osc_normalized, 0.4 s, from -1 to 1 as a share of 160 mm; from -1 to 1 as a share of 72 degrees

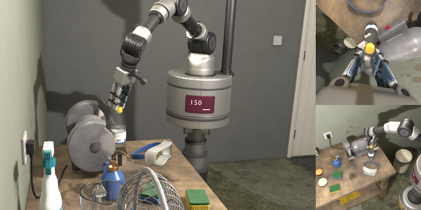R 497 -362 225, -19 -29 -94, 83 -55 1, 28. Camera 2043 -126 622, -97 -4 -25, -5 100 3

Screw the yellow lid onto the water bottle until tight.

[-0.004, 0.002, 0.000, 0.002, 0.001, -0.139, 0.68]
